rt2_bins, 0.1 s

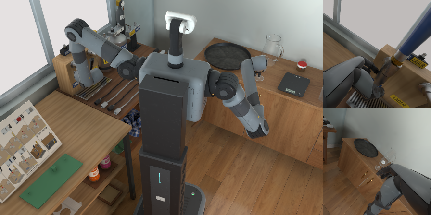R 511 -325 212, 0 0 -100, 100 0 0, 96, tips 17 -13 122, 29 106 123, 6 107 125, -18 107 121. L 299 652 187, 81 32 -50, 44 -88 15, 19, tips 16 -22 123, 26 -71 125, 6 -44 75, -13 -40 66. Base. Camera -1064 -322 1395, 69 24 -68, 32 -95 -1

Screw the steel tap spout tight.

0 128 128 128 128 128 128 0 128 128 128 128 128 128 128 128 128 128 128 128 128 128 127 127 127 102 202 128 128 128 128 128 128 128 128 128 128 128 128 128 128 128
